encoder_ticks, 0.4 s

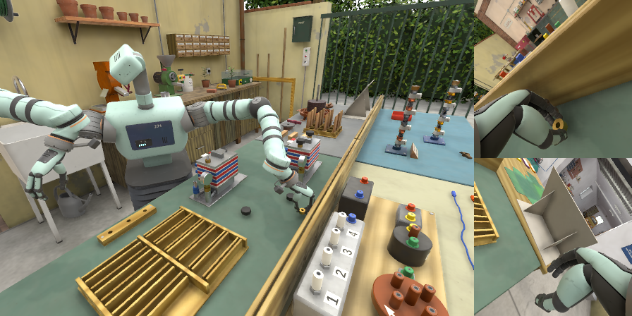R joints 138 77 -108 123 -137 115 -113, 495 -261 206, -6 -14 -99, 77 -64 5, 38, tips 12 14 104, 20 64 105, 5 65 105. L joints 105 71 -111 76 -131 78 -98, 637 462 29, 1 0 -100, -40 -92 0, 14, tips 13 -24 104, 20 -50 106, 5 -51 105. Torso joints 150. Base. Camera 1145 48 537, -85 30 -44, 34 94 -3
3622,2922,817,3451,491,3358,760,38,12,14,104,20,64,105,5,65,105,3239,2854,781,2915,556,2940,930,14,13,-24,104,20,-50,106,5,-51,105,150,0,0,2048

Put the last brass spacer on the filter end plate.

3622,2922,818,3451,491,3358,760,38,12,14,104,20,65,105,5,64,105,3369,2896,746,3053,542,3225,1105,1,15,-40,99,18,-41,103,5,-44,102,150,0,0,2048
